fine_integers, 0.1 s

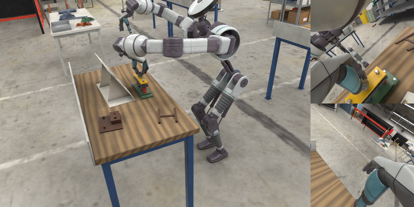R 592 -516 333, 1 1 -100, 31 -95 -1, 119, tips 21 -14 152, 30 130 154, 6 130 155. L 655 12 147, 0 0 -100, 96 -28 0, 1, tips 32 -48 152, 33 -64 154, 9 -74 152. Base. Camera 1108 1621 894, -27 -81 -52, -93 36 -8
59249,-51564,33329,-30917,-4991,-128,11900,2129,-1362,15190,2992,12960,15360,577,13026,15451,65451,1184,14736,-25144,-18759,-1,62,3244,-4761,15160,3324,-6372,15360,910,-7353,15208,0,0,0

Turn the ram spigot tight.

59178,-51665,33334,-30908,-4990,-141,11900,2125,-1353,15192,2996,12954,15362,572,13023,15453,65212,703,14880,-25174,-18720,-34,497,2348,-4307,15212,3322,-7075,15361,910,-7804,15358,-5,-14,-5
